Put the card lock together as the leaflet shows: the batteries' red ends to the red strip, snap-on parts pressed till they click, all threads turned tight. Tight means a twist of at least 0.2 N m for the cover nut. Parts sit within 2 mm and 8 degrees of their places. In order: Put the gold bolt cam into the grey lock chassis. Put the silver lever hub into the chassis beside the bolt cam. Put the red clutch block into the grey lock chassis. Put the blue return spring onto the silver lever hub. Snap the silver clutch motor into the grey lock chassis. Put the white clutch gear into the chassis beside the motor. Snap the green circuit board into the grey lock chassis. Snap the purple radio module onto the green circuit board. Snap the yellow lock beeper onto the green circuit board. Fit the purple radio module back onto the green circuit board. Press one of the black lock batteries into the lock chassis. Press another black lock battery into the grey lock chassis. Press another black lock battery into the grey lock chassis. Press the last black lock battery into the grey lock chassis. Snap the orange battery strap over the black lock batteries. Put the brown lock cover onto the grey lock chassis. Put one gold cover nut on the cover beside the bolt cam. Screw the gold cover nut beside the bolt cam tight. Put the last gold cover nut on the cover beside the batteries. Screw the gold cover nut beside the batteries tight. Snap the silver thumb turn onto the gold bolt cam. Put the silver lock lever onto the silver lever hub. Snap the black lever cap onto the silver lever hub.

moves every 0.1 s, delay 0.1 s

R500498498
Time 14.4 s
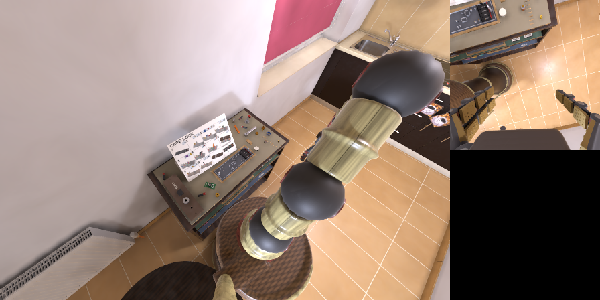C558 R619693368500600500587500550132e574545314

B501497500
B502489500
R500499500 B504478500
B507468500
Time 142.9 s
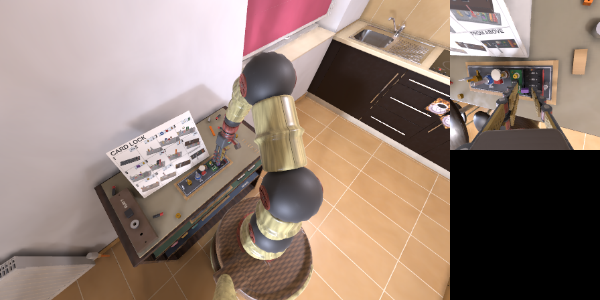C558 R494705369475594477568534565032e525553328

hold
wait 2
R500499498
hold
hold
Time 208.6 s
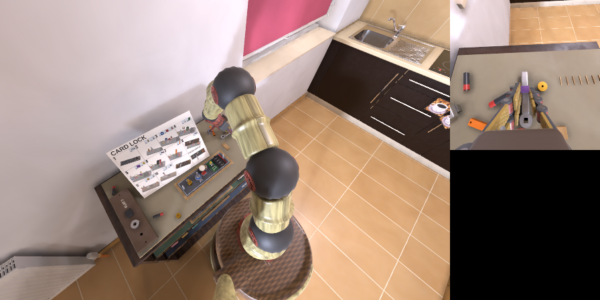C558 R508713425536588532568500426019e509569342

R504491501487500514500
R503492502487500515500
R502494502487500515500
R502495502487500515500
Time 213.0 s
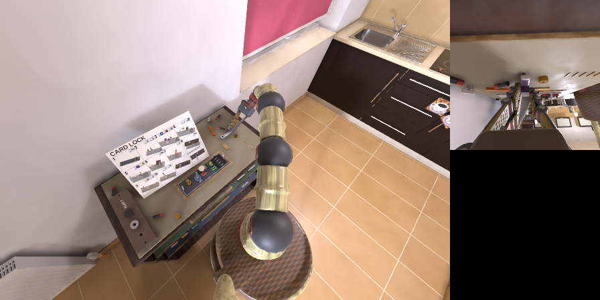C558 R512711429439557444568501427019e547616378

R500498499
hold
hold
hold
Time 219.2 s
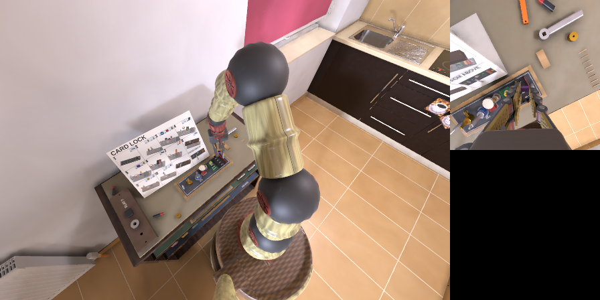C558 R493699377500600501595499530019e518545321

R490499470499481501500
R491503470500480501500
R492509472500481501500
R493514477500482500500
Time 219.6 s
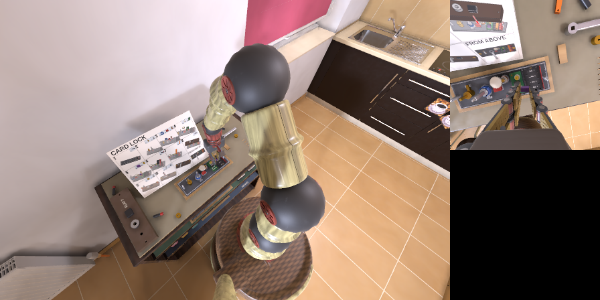C558 R489700365500600501583500555019e516543315

R496516486499487500500
R499515494499493500500
R501510499500497501500
hold
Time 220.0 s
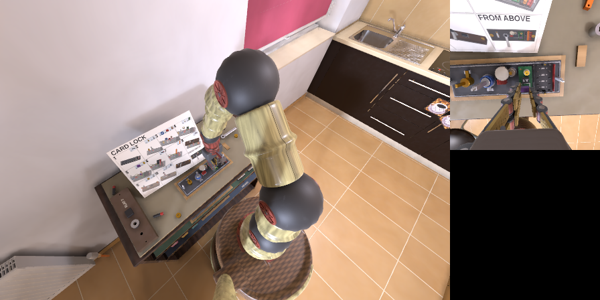C558 R487706360500600500574500567019e513545316

R501499499
hold
hold
hold
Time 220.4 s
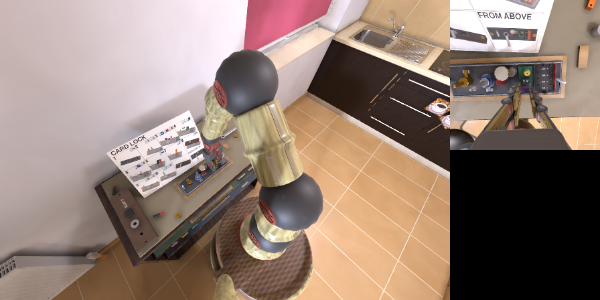C558 R487707360500600500573500568019e513546317

hold
hold
R502498500
R503498501
hold
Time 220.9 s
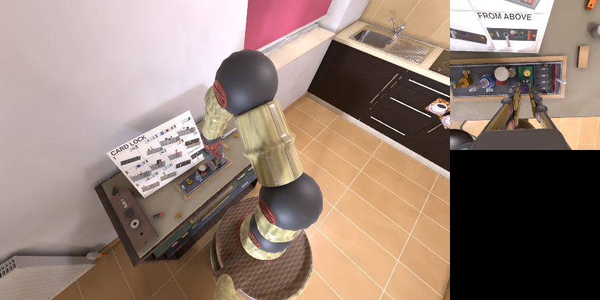C558 R487707360500600500573500568019e513546316

hold
hold
R502501499500501500500
R502504499
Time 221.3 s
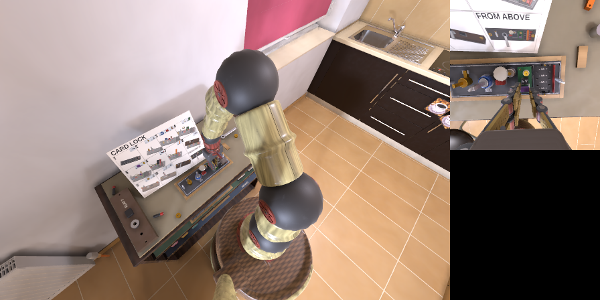C558 R488707360500600500573500568019e513546317

R502504500
R501502500
hold
hold
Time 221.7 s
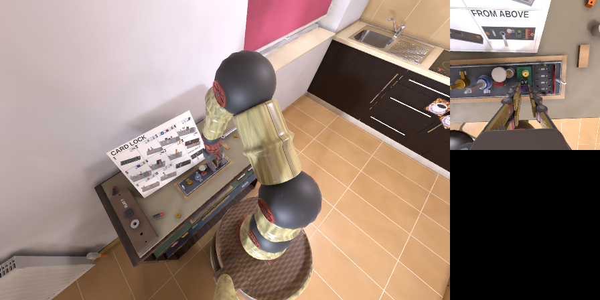C558 R488709360500600500574500567019e512547318

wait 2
R501500500
R501501500
R501502499
R501502499
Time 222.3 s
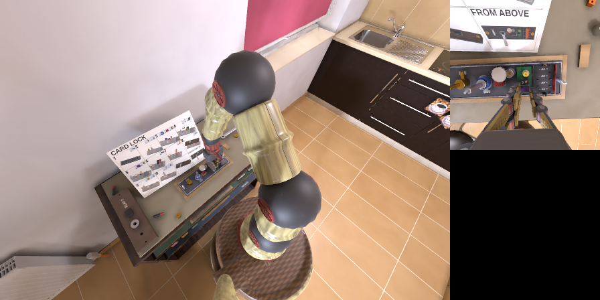C558 R488709360500600500574500567019e512547318

R502502499
hold
hold
R501500499500500500510
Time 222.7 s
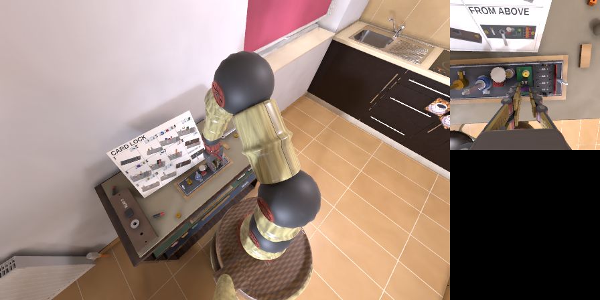C558 R488710360500600500574500567019e512548319

R501500499500500500508
hold
hold
hold
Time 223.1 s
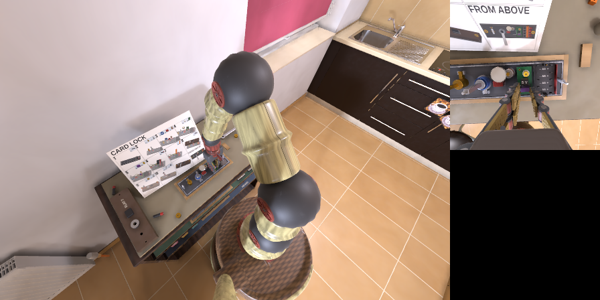C558 R488711360500600500574500567027e512548319

hold
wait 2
R501498500
R501495500
R501491500
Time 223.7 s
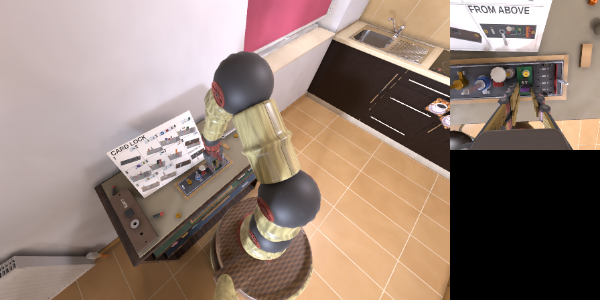C558 R488711360500600500574500567027e512548319

R502491499
R502493499
hold
hold
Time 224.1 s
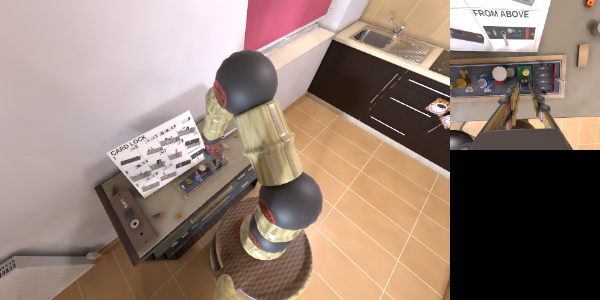C558 R488708360500600500574500567027e513546317

hold
R501498500500500500473
hold
hold
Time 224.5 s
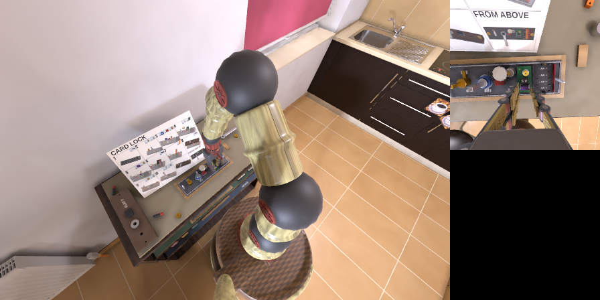C558 R488708360500600500574500567027e513546317

hold
hold
hold
hold
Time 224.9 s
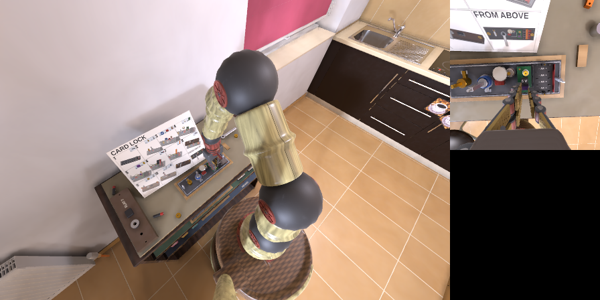C558 R488708360500600500574500567010e513546317

hold
hold
hold
hold
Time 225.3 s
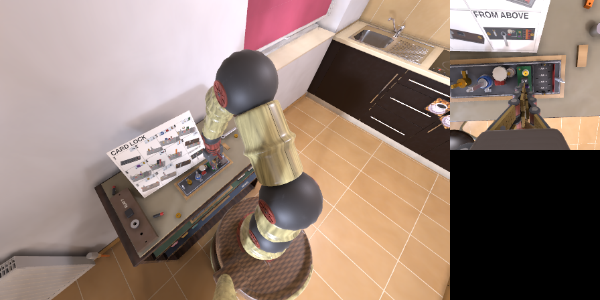C558 R488708360500600500574500567000e513546317

hold
R501501499
R501505499
R501506500
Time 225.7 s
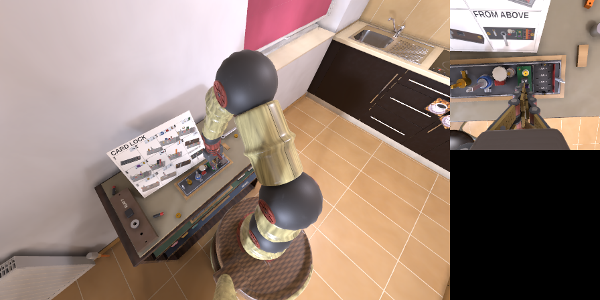C558 R488708360500600500574500567000e513546317

R501503500
hold
hold
R501505499
R501507499
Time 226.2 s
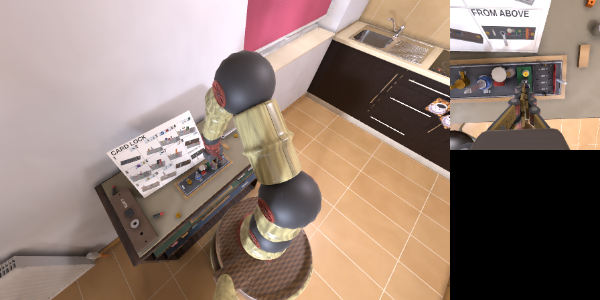C558 R488709361500600501574500567000e512547318

R501510499
R501513499
R501515499
R501517499
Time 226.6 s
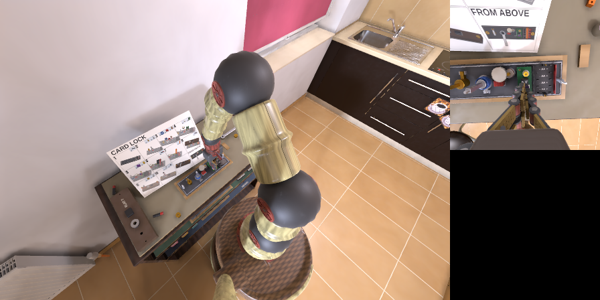C558 R487710362500600501574500567000e511548320

hold
hold
R502507499499500499521
R502499499
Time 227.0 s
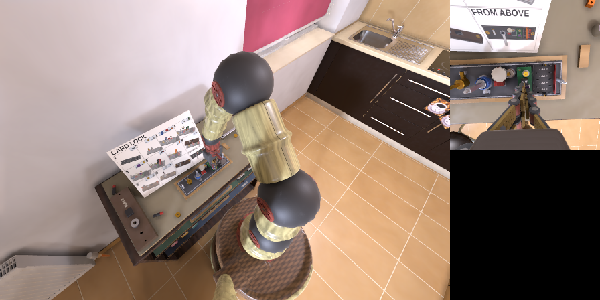C558 R487710362499600501574500567000e510548321

R501496499
R502495499
hold
hold
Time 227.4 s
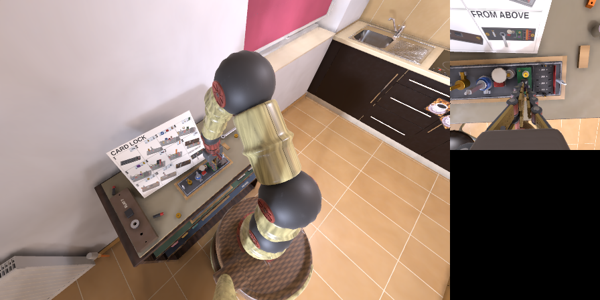C558 R488709360500600500574500567008e512547317

hold
hold
hold
R500500500499500500500
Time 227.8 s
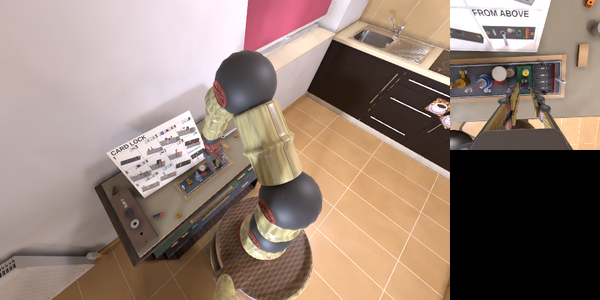C558 R488708360500600500574500567027e512546317

R500501500499500501500
R500503500
R501503500
hold
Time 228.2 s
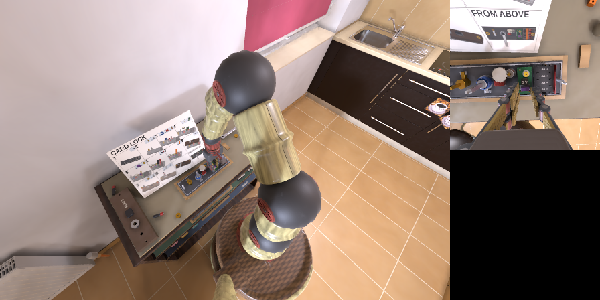C558 R488709360500600499574501567027e512547318

hold
hold
R502499499500500500483
hold
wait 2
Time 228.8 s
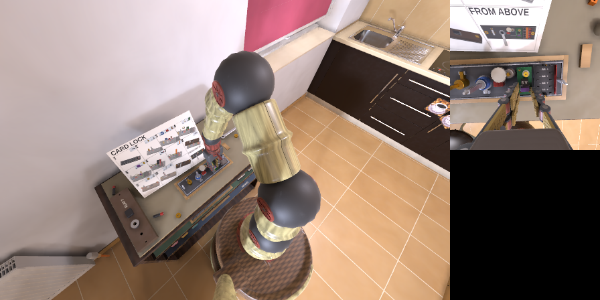C558 R488710360500600499574501567027e512548319

hold
hold
hold
hold
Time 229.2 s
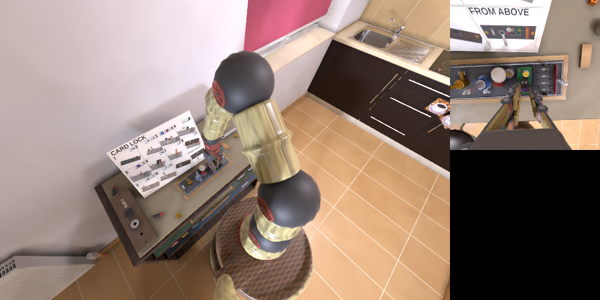C558 R488710360500600499574501567020e512548319

hold
hold
hold
hold
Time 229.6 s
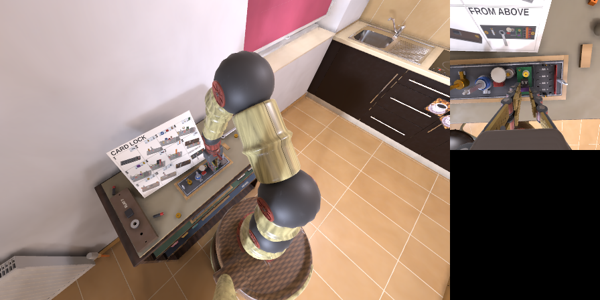C558 R488710360500600499574501567019e512548319

R501498500
hold
R501497500
hold
hold
R501497499500500500510
R501497499500500500508
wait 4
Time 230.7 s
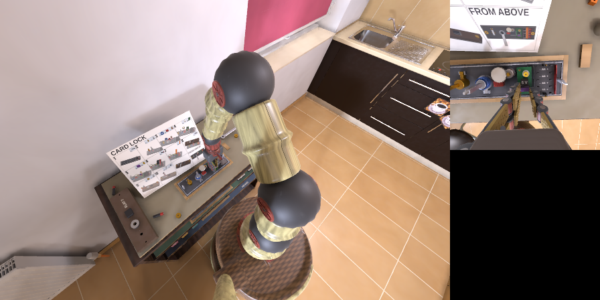C558 R488710360500600499574501567021e512547319

hold
R501499500
hold
hold
R501487499500503500500
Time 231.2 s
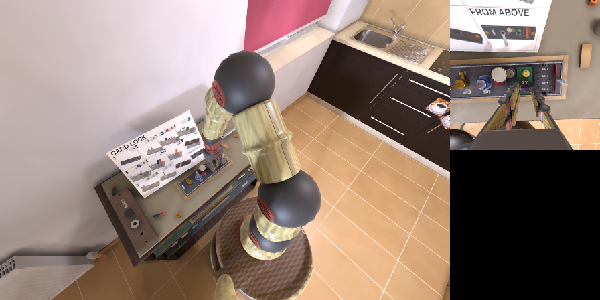C558 R488710360500600499574501567027e512547319

R500476499500508500500
R497466497500513500500
R494464492500517500500
R487467487500519500500
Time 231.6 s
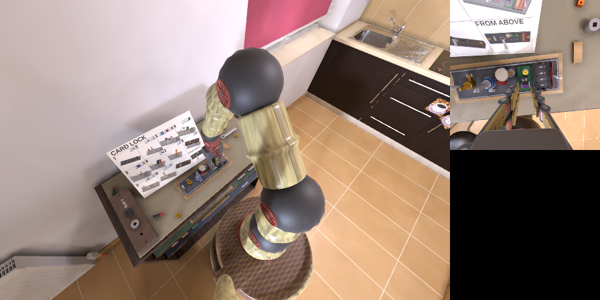C558 R487702360500600499580501560027e515543313

R482473482500520500500
R477483478499520500500
R474491475499520500500
R473499474499520500500
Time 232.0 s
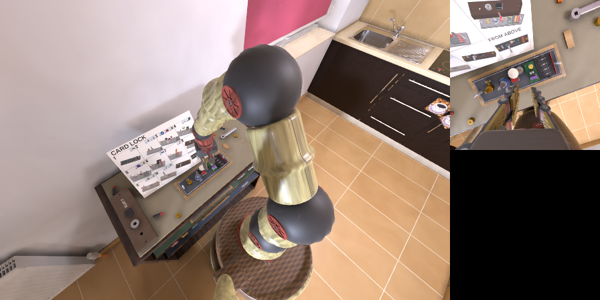C558 R480691354500600500593500536027e516538303

R473502474500520500500
R473504473500520501500
R473504473500520501500
R473504473499520501500
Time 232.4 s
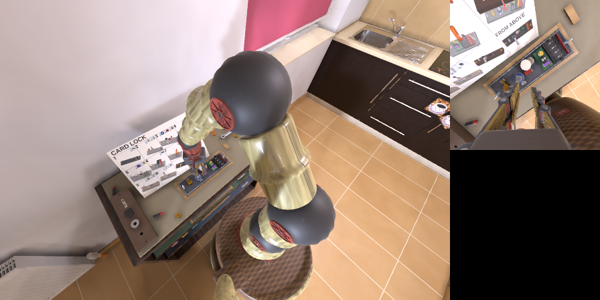C558 R469692343501600500600499508027e512538299

R473504474499519501500
R473504474500519501500
R474504474500520501500
R474504473499520501500
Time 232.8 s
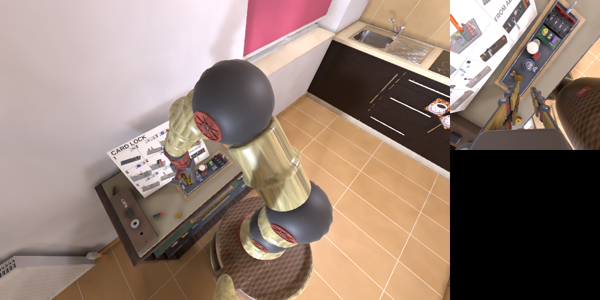C558 R459694334501600500599499485027e506539296

R473504473499520501500
R473504474500520501500
R473505474500520501500
R473504474499520501500
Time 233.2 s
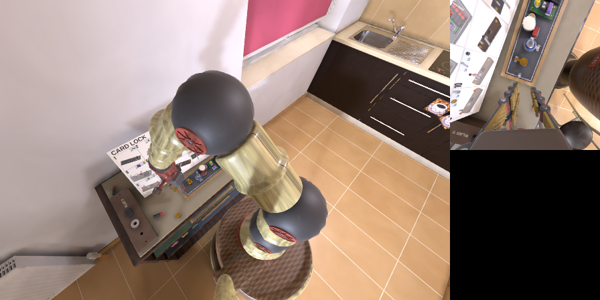C558 R447696322501600500589500454027e499541293

R473504474499520501500
R474504474500520501500
R473504474500520501500
R474506474500519501500
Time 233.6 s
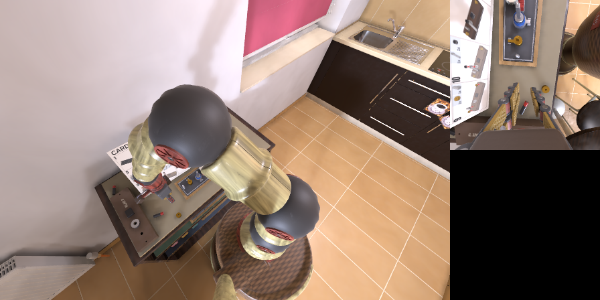C558 R437698313501600500575500434027e492543290

R474509475499519501500
R477515477499520501500
R480519480500519501500
R487520486500516501500
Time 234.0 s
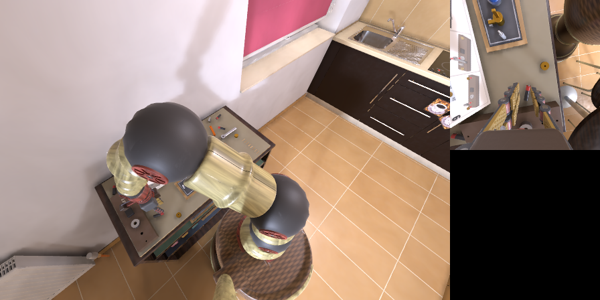C558 R425703301500600500551500414027e483547287

R495517493500511501500
R500509498499506501500
hold
hold
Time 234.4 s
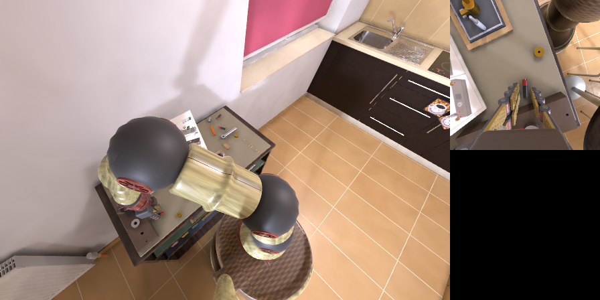C558 R422710298500600501537500407027e478552286

hold
hold
R501502500
R501506500501501500500
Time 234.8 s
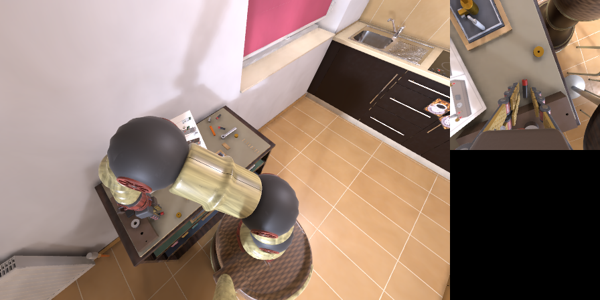C558 R422710297500600500536500407027e477552286

R501509500
R501508499
R501507499500500501500
R502505499
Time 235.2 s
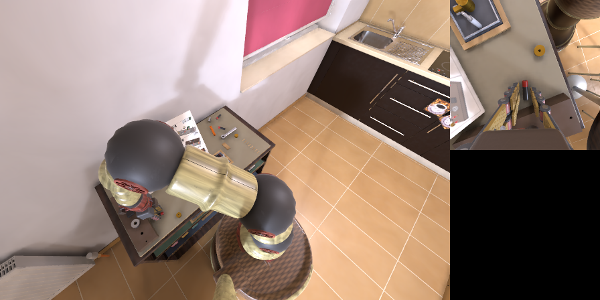C558 R421714297500600501535500406027e475554286

R502502500
hold
hold
hold
